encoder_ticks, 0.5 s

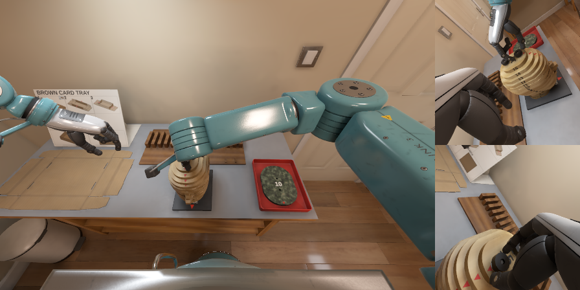R joints 94 3 -96 108 50 -80 87, 393 104 240, 0 0 -100, 91 41 0, 22, tips 14 21 124, 16 72 126, 7 44 70. L joints 75 81 -65 110 115 -69 -45, 398 324 294, 0 0 -100, -34 94 0, 21, tips 15 -22 124, 15 -72 126, 6 -44 74. Torso joints 370. Base. Head 0 49. Camera 126 0 624, 66 0 -75, 0 -100 0
3119,2081,954,3282,2622,1133,3036,22,14,21,124,16,72,126,7,44,70,2900,2973,1314,3305,3353,1261,1538,21,15,-22,124,15,-72,126,6,-44,74,370,0,0,2048,2048,2602

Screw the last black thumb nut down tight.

3138,2185,939,3239,2840,1476,2428,22,14,21,124,15,72,125,6,44,74,2902,2973,1315,3305,3354,1259,1539,21,16,-22,124,15,-72,126,6,-44,75,369,0,0,2048,2048,2602
